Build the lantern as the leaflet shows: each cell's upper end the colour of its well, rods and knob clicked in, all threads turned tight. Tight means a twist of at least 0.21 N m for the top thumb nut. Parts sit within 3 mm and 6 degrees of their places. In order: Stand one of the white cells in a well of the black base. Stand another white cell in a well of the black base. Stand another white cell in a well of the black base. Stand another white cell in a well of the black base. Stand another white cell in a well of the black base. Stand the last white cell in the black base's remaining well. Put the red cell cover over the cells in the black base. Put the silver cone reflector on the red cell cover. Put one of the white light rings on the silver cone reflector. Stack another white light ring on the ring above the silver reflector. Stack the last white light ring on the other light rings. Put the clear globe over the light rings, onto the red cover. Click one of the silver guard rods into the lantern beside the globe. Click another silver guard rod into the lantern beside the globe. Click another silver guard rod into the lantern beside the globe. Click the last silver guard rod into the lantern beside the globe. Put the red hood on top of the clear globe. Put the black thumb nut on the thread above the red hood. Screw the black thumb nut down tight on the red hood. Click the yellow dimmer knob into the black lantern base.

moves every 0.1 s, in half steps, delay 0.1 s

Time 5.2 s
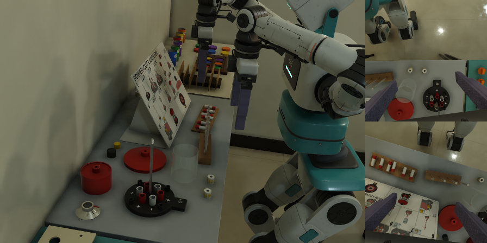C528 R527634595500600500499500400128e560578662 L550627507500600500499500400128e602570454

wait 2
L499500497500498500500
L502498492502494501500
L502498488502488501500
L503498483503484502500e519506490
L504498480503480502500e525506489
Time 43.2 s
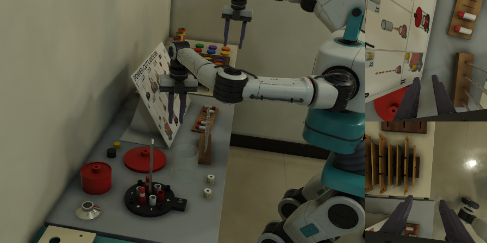C528 R568645713500600500597500477058e641581694 L509677586501600498600499510026e544609517

L530502578478552502500
L532504577479552504500e511486604
L533506576480552507500
L533504576482552508500
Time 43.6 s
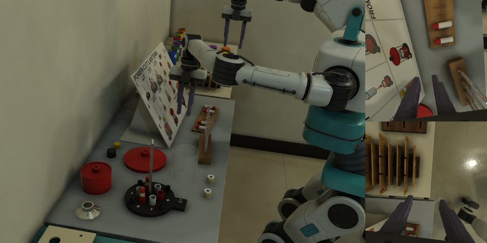C528 R568645713500600500597500477058e641581694 L517678603494598481595500470026e544607542

L534508574483554509500
L535508572485554510500
L538508571487554511500
L538510571488554514500
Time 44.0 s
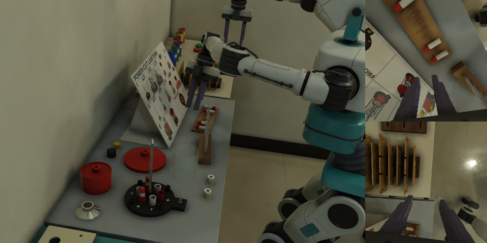C528 R568645713500600500597500477058e641581694 L525679619478594474575499434026e550607561

L539510570490554515500
L541510571491554516500
L541510571494554515500
L541510571494554515500
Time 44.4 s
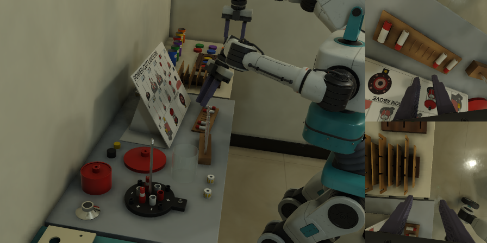C528 R568645713500600500597500477058e641581694 L534681635458588480541500409026e557607573

L538510571496552516500
L540510572497552517500
L541512571499554518500
L538514567502550517500
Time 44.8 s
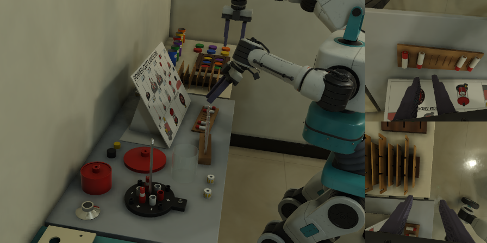C528 R568645713500600500597500477058e641581694 L543684651442581498502499400026e564607581

L529524550503538511500
L519534531502524505500
L508526514501510503500
L503512504
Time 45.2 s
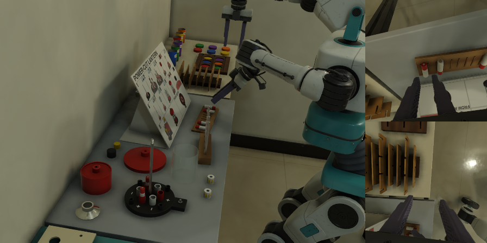C528 R568645713500600500597500477058e641581694 L548689660437577514477499403026e567609585

L498504499502500501500
L498504499
hold
hold
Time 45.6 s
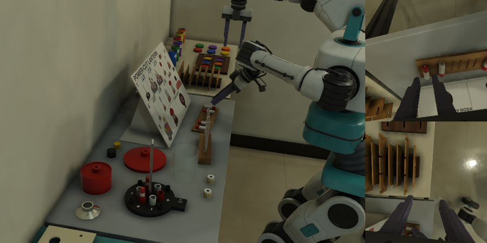C528 R568645713500600500597500477058e641581694 L548690660437576515477500403026e567610585

hold
L498512499501502498500
L497526498
L497528496
L500522500498500499474
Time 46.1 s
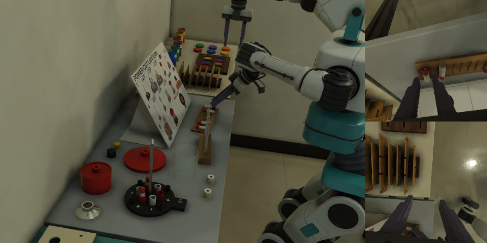C528 R568645713500600500597500477058e641581694 L548693660438577516476500403026e567611585

L502512501
hold
L500500500
hold
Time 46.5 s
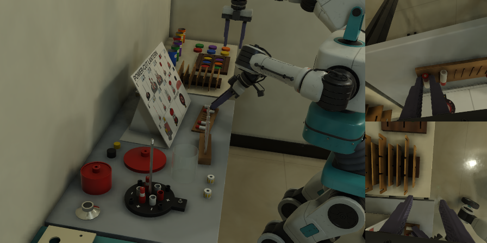C528 R568645713500600500597500477058e641581694 L548696660438577515476500403013e567613585

hold
L498496499
L497476496501498498500
L497454489500496496500
L489442466498488487500
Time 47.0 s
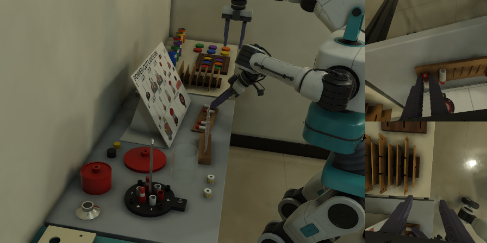C528 R568645713500600500597500477058e641581694 L548694660438577515476500403012e567612585

L481442439496480479500
L476442420497472473500
L473442412497468469500
L473442409498466467500
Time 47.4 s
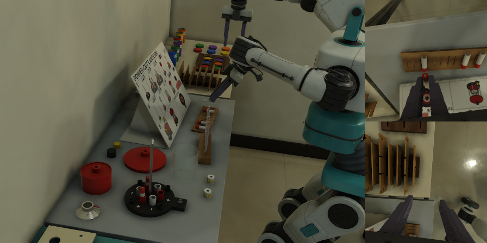C528 R568645713500600500597500477058e641581694 L544681648448585506490501401012e559603575

L474444408500466468500
L473446405501464469500
L473452400503460470500
L472458398506458473500
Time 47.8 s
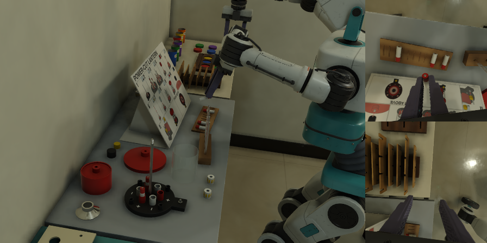C528 R568645713500600500597500477058e641581694 L538669628470595496516501401012e549597556

L472462398506456476500
L473468396507452479500
L473474396509450484500
L474480394507448488500
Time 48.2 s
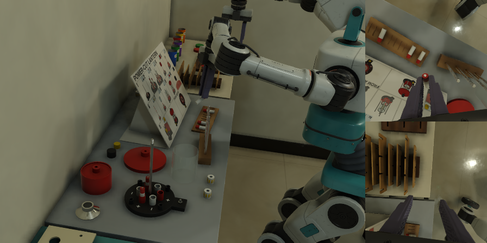C528 R568645713500600500597500477058e641581694 L532660605490599495548501412012e545596533

L475486392506446490500
L475490392507444492500
L473492391508444493500
L473496391510444494500
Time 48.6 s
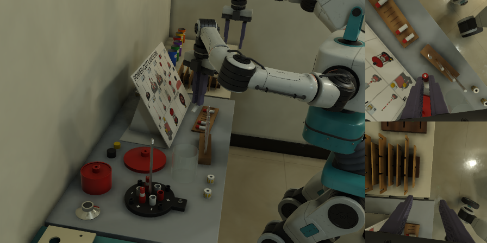C528 R568645713500600500597500477058e641581694 L526657582499600500579501439012e546598510

L474500394513444493500e545514399
L473504396515446494500
L475508397519446495500
L473514400524448497500
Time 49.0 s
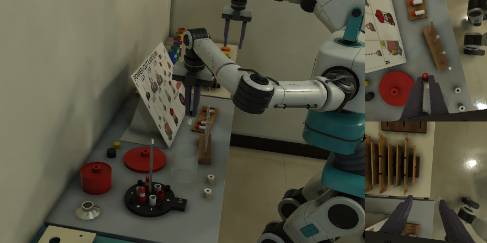C528 R568645713500600500597500477058e641581694 L520657558502599511598500478012e556602487

L474520403525450500500
L474522408528450504500
L473526409530452508500
L472530411533454511500
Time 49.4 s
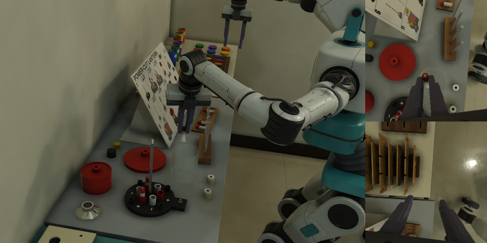C528 R568645713500600500597500477058e641581694 L514661536494595530598500518012e573611467

L472534414533456514500
L473534416534456517500
L471532416532456520500e602530469
L473534416529456523500e593538481
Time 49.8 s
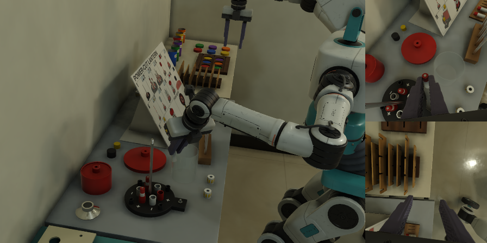C528 R568645713500600500597500477058e641581694 L508668517472583548586500550012e596617455

L474536424526458523500
L481542444519470520500
L487544465509482512500
L493532484504492505500
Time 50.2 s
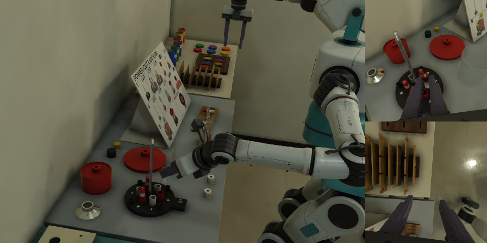C528 R568645713500600500597500477058e641581694 L502676501445566551568500573012e613624452

L498516495
hold
L500502500
hold
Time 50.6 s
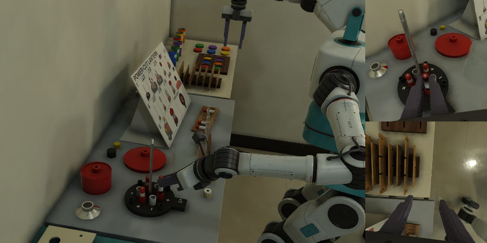C528 R568645713500600500597500477058e641581694 L502681499442564550565500576012e614626452

hold
hold
L499506502
L499516502
L500522500
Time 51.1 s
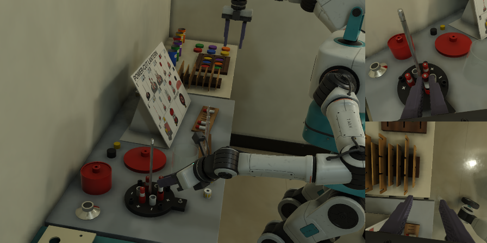C528 R568645713500600500597500477058e641581694 L501681499442564550566500576012e614625452

L500524500
L500526500500498500500
L500524500
L500516500
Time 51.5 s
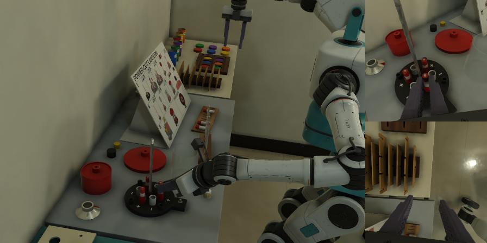C528 R568645713500600500597500477058e641581694 L501687499442564550565500576012e613626452

hold
hold
L500500500500500500510
L500500500500500500507
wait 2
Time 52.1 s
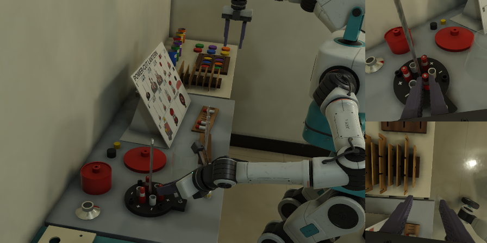C528 R568645713500600500597500477058e641581694 L501689499442564550565500576012e612627453

L500496500e502506501
L502476501e504502500
L502458505501502498507
L508456523497510494500
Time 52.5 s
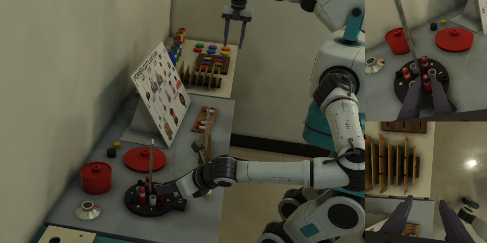C528 R568645713500600500597500477058e641581694 L501686499441564550565500576019e613627453

L513462542491520491500
L521468564484532487500
L527470584480540482500e433476509
L530470594476546482500e418476516
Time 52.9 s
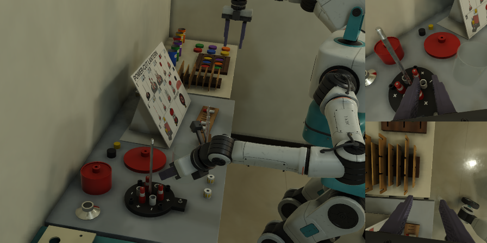C528 R568645713500600500597500477058e641581694 L505678508454571553575500566026e608622452

L532468595474548485500e412472522
L533468596473548487500e406472533
L532470595472548489500
L527474595471548491500
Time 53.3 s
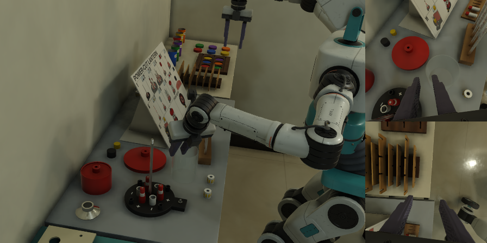C528 R568645713500600500597500477058e641581694 L512671529482585549594500535026e589616458

L527480595470546492500
L524484593471546498500
L522490592472548501500
L519494593471548502500e420458600
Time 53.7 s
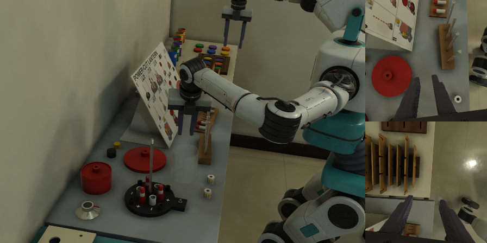C528 R568645713500600500597500477058e641581694 L518666550500595531600500499026e567609473

L517498597472548505500
L514502595474548511500
L512508594475550511500
L509510594476550514500
